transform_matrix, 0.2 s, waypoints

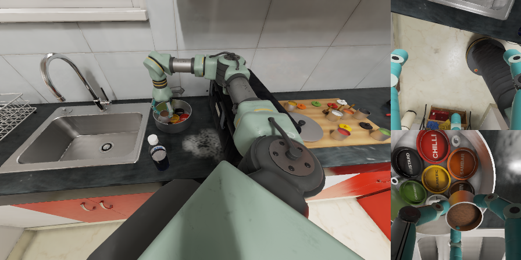R 543 -348 104, 0 0 -100, -31 95 0, 46, tips 0 -19 147, 33 19 147, -33 19 147. L 521 191 436, 0 0 -100, 0 -100 0, 142, tips 0 82 147, 71 -41 147, -71 -41 147. Base. Head -48 48. Camera 79 -60 548, 45 -50 -75, -74 -67 0
right matrix: -0.952 -0.306 -0.004 0.543 -0.306 0.952 -0.001 -0.348 0.004 0.000 -1.000 0.104; gripper: 0.046; thumb: 0.000 -0.019 0.147; index: 0.033 0.019 0.147; middle: -0.033 0.019 0.147
left matrix: 1.000 0.000 -0.002 0.521 0.000 -1.000 0.001 0.191 -0.002 -0.001 -1.000 0.436; gripper: 0.142; thumb: 0.000 0.082 0.147; index: 0.071 -0.041 0.147; middle: -0.071 -0.041 0.147
base: 0.000 0.000 0.000
head: -0.836 0.837

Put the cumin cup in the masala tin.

right matrix: -0.952 -0.306 -0.002 0.543 -0.306 0.952 0.000 -0.347 0.002 0.001 -1.000 0.065; gripper: 0.032; thumb: 0.000 -0.014 0.145; index: 0.020 0.014 0.143; middle: -0.021 0.014 0.143
left matrix: 1.000 0.000 -0.002 0.521 0.000 -1.000 0.000 0.191 -0.002 0.000 -1.000 0.436
